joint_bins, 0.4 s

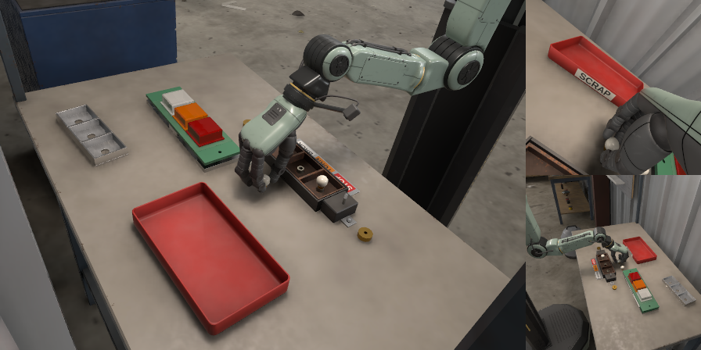R joints 24 -1 106 6 -68 -10, 544 -160 29, 0 0 -100, 97 -25 0, 17, tips 19 36 149, 31 71 150, 8 74 149, -13 50 72. Torso joints 761. Base. Camera 1071 214 597, -61 -44 -65, -65 75 10

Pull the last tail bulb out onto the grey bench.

128 128 128 128 128 128 71 128 122 128 128 136 128 128 135 129 128 127 131 128 128 128 128
